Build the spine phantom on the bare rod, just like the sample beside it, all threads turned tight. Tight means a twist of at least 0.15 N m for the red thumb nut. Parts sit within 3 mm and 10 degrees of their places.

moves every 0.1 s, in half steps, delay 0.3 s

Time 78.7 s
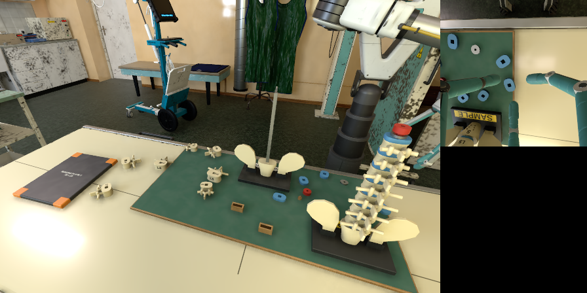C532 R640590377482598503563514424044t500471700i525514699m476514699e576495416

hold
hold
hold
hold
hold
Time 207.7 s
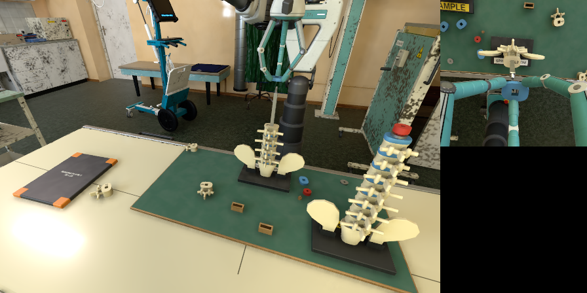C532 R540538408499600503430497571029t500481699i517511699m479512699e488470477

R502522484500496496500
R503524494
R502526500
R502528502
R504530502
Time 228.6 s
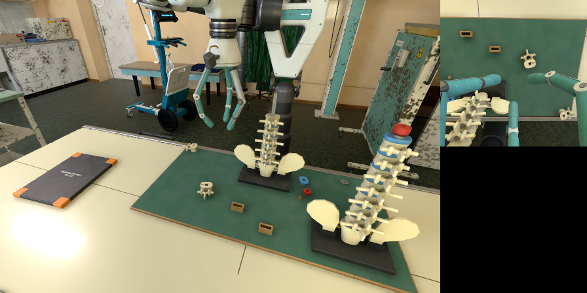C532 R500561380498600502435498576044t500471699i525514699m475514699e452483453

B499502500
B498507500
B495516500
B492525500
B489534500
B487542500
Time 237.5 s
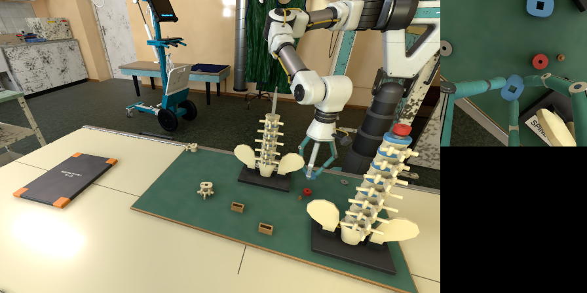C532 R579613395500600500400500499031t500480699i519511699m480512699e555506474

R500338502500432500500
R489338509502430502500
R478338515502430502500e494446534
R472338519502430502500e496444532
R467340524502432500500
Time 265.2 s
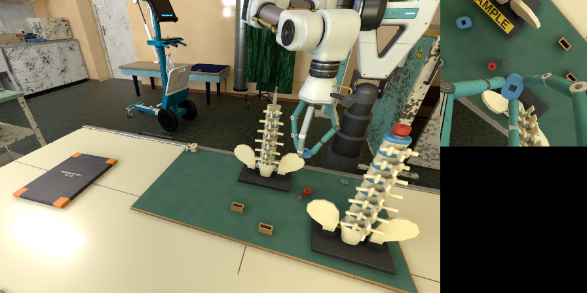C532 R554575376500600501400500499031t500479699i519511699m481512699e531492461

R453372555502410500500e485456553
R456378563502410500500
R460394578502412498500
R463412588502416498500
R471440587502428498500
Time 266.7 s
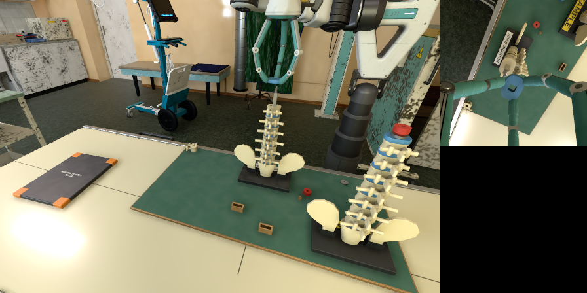C532 R537537402500600502458502409032t500479699i520511699m480511699e524482487

R521518523m510493497
R514522514500498502500
R507526507t500510497i490492497
R504530502
R504530502
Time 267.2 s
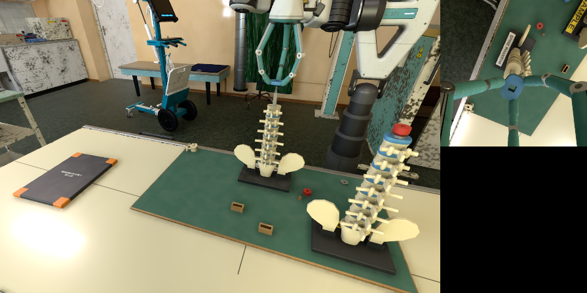C532 R540540405498600502459501409031t500479699i520511699m480511699e523483489

R504530502i489492496
R504528500
R504524500e500502504
Re499498506
hold
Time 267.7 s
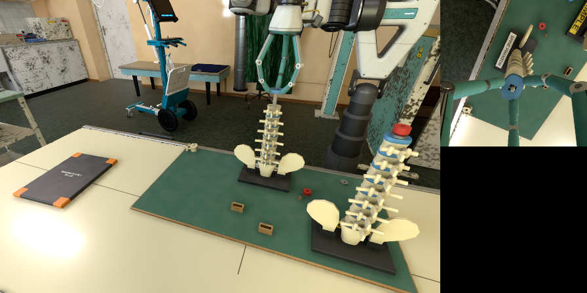C532 R540547405498600502460501408031t500479699i520511699m480511699e523486490

R504498502
hold
Rm511493496
R504500502
R504514502t500511497i489491496m511492496
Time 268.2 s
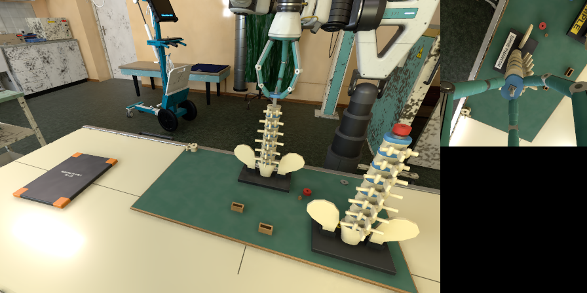C532 R540549405498600502460501408031t500479699i520511699m480511699e523485491

R504530500
R504540500
R504538500t500508498i491493497m509494497
R504524502t500503499i497498499m503498499
R504512502t500499500i501500500m500501500
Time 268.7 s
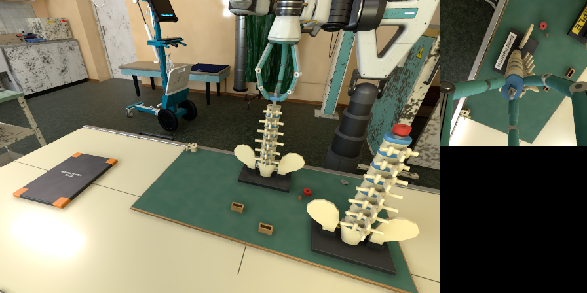C532 R540554405499600502460501408031t500479699i519511699m480511699e522487491

Ri501500500m499501500
Rt500498500i502501500m499501500
Rt500498500i502501500m498501500
Rt500494500i504502500m496502500
hold
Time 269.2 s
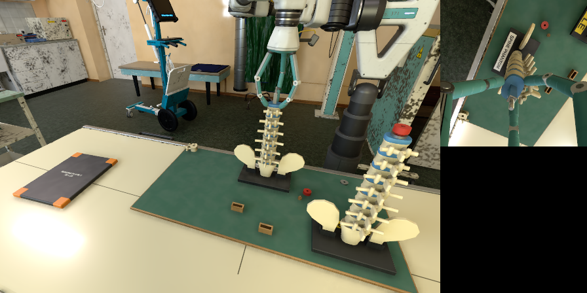C532 R540556406498600502460501408035t500478699i521512699m478513699e522488491

Rm498501500
hold
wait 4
R489478505500508500500
R468462512500520500500
R428452527500544502500
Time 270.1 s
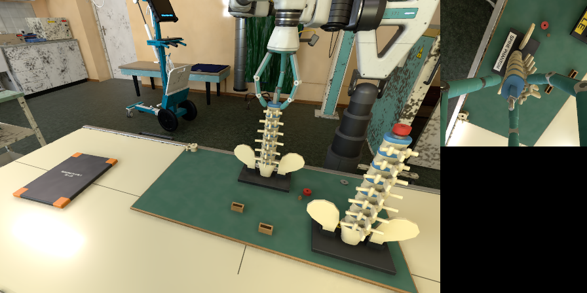C532 R540556406498600502460501408045t500472699i525514699m475515700e522488491

R394456543500566502500
R370468557498584502500
R363480566498592502500m501500500
R368496572498594502500t500504499i495497499m506496498
R378510578500596502500t500500501i499500500m501499500
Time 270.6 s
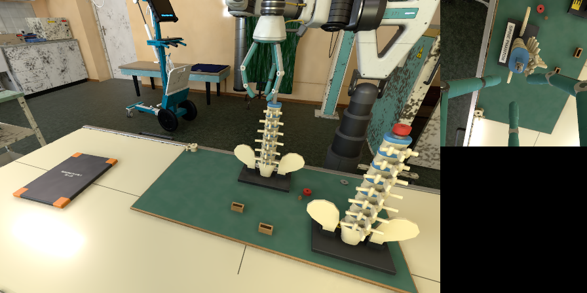C532 R525549411499600502434501425045t500472699i525514699m475515700e522488498

R389528581500596502500t500499500
R401542583500596504500i502501501m497502501
R413556582500594504500
R426570582500594504500
R438582579500594502500
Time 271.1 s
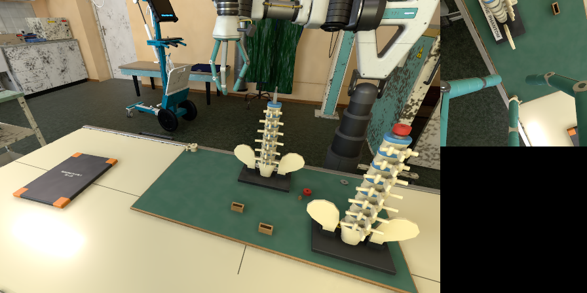C532 R500552426500600502402500482043t500472699i524514699m476514699e521492511

R447590574498594502500
R455596569498594502500
R462600564498594502500
R469600559500594502500
R472598551500596502500
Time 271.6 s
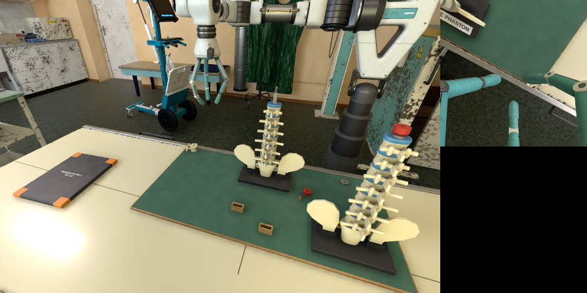C532 R487569441500600501411499546044t500471699i524514699m476514699e522497522

R472594545500596502500
R473590539498596502500
R472586533498594502500
R473580527498594502500
R471574523498594500500
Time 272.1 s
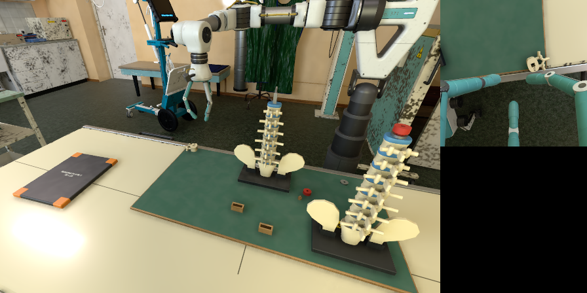C532 R480589451500600502459499591044t500471699i524514699m476514699e523500527

R470568516498596500500e492506471
R466562514498596502500e490506465
R464556512500592502500
R469544508500578502500
R477532507500560500500
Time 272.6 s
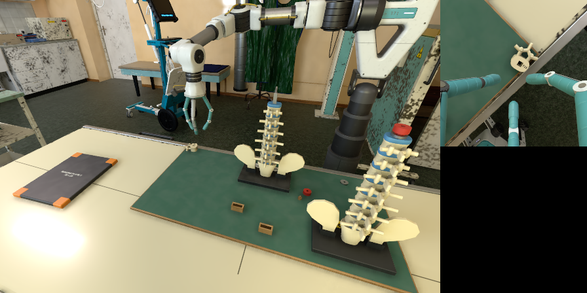C532 R473605455501600500524500597044t500471699i524514699m476514699e523502524

R487518504500538502500
hold
hold
hold
hold
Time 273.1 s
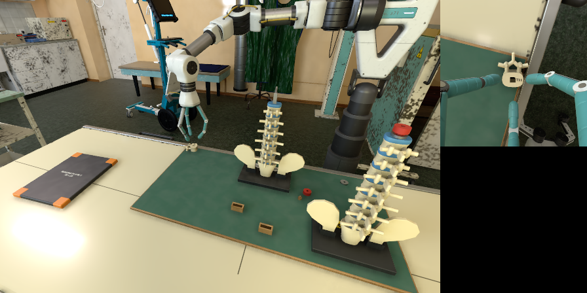C532 R468612456500600500560500580044t500471699i524514699m476514699e522503520

hold
hold
R506496501
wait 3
R504516500
R504538500
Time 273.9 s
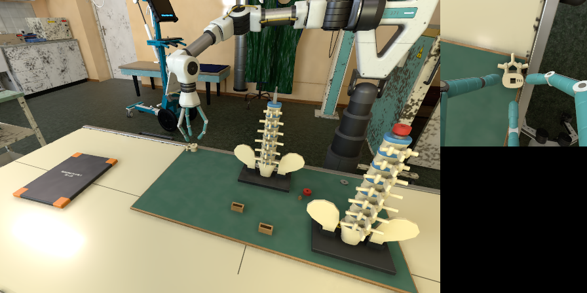C532 R468612456500600500561500580044t500471699i524514699m476514699e522503520

R504550500
R502548500
R504540500
R504534502
R504522500
hold
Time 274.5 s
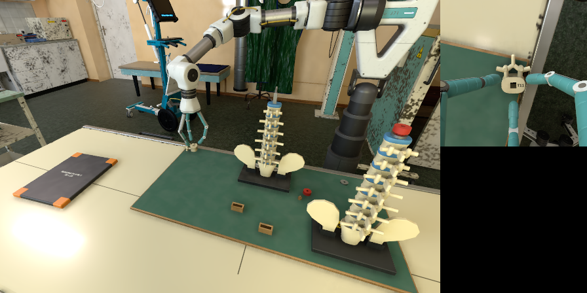C532 R468620456500600500561500580044t500471699i524514699m476514699e522506516

hold
Rt500502500i498499500m502499500
Rt500504500i496498500m504498500
hold
Rt500504500i496498500m504498500
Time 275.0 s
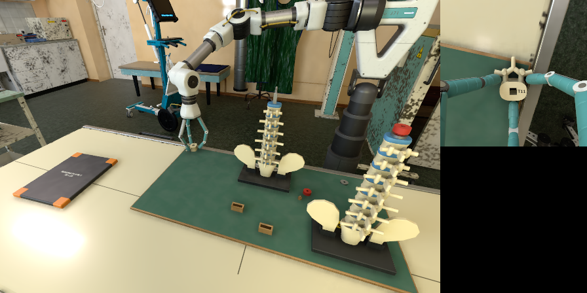C532 R468624456500600500561500580043t500472699i524514699m476514699e522507514

Rt500504500i496498500m504497500
Rt500499500i496497500m504497500
Rt500501500i498498499m503498499
Rt500506498i493495497m508496497
Rt500511497i488493496m512494496
